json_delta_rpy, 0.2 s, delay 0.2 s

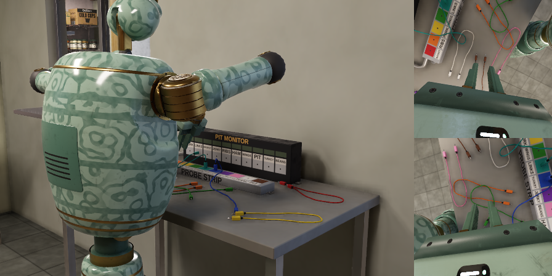R 373 98 994, 1 49 -87, 100 -2 0, 22. L 367 367 1084, 7 -28 -96, -97 -23 0, 23. Base. Camera -727 -1080 1311, 71 68 -18, 69 -72 0

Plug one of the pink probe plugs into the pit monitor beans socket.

{"base": {"forward": -6.4, "left": 12.0, "turn_left": 0.0}}
